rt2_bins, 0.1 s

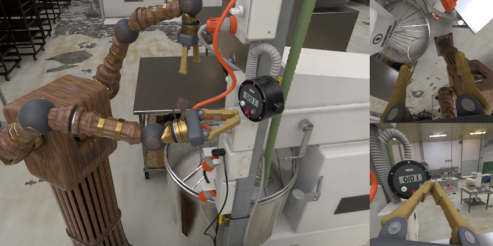R 742 -55 767, 84 48 26, 55 -77 -33, 0. L 479 239 741, 0 0 -100, 0 -100 0, 100. Camera 885 -616 1152, -36 73 -58, 89 45 0

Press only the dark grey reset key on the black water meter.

0 131 133 127 128 128 128 254 128 128 128 128 128 128 0
